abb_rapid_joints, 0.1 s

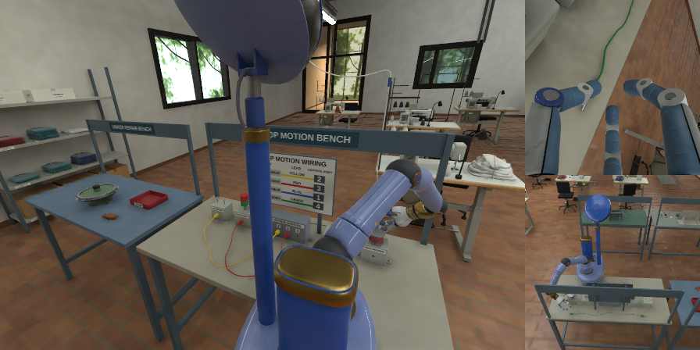R joints 34 52 -2 80 -127 -73 108, 581 -141 963, 28 71 -65, 92 -2 38, 31, tips 0 -24 146, 20 12 147, -21 12 147. Torso joints 580. Base. Camera -483 -64 1604, 83 40 -37, 42 -91 -5
MoveAbsJ [34.0,52.2,-2.1,80.4,-127.4,-73.1,107.9], vmax, fine, tool0;
g_MoveTo 31.4;
Set_thumb [0.0,-23.7,146.4];
Set_index [20.5,11.7,146.8];
Set_middle [-20.8,11.8,146.7];
Set_torso [579.9];
Set_base [0.0,0.0,0.0];

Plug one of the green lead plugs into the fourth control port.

MoveAbsJ [33.1,53.6,-1.8,82.0,-129.2,-67.4,106.8], vmax, fine, tool0;
g_MoveTo 31.3;
Set_index [20.5,11.7,146.7];
Set_middle [-20.3,12.2,146.7];
Set_base [0.1,0.0,0.0];
